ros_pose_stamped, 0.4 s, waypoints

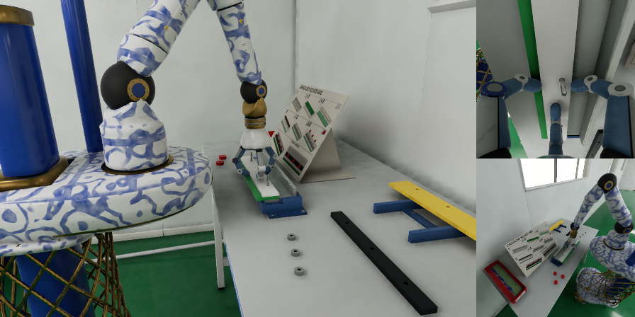R 374 145 48, 2 -1 -100, 86 -52 2, 44, tips 0 -32 134, 28 18 134, -21 12 130. Base. Camera 165 -772 406, 16 94 -30, 98 -18 -4
pose: {position: {x: 0.3735, y: 0.1448, z: 0.0483}, orientation: {x: 0.871, y: 0.491, z: 0.005, w: 0.011}}
gripper: {position: 0.0438}
thumb: {thumb_x: 0.0000, thumb_y: -0.0319, thumb_z: 0.1336}
index: {index_x: 0.0282, index_y: 0.0176, index_z: 0.1339}
middle: {middle_x: -0.0212, middle_y: 0.0123, middle_z: 0.1296}
base: {forward: 0.0000, left: 0.0000, turn_left: 0.000}

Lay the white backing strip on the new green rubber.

pose: {position: {x: 0.3737, y: 0.1449, z: 0.0591}, orientation: {x: 0.871, y: 0.491, z: 0.004, w: 0.011}}
gripper: {position: 0.0518}
thumb: {thumb_x: 0.0000, thumb_y: -0.0371, thumb_z: 0.1373}
index: {index_x: 0.0311, index_y: 0.0186, index_z: 0.1372}
middle: {middle_x: -0.0249, middle_y: 0.0147, middle_z: 0.1306}
